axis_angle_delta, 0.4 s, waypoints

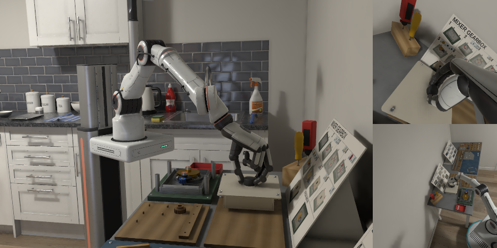R 804 -103 83, 0 0 -100, 86 51 0, 27, tips 21 40 176, 35 87 178, 9 89 178, -14 58 82, -30 58 74. Base. Camera 1460 -1108 471, -67 72 -17, 74 68 -2

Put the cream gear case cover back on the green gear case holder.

position: -3.0 -0.5 6.9; rotation: -0.42 -0.91 -0.01 0.1; gripper: 1.2; thumb: 0.4 3.9 -1.5; index: -0.4 -2.0 -0.7; middle: -0.1 -1.9 -0.8; ring: -0.1 0.2 -0.2; little: 0.0 0.1 -0.2
base: 0.0 0.0 0.0
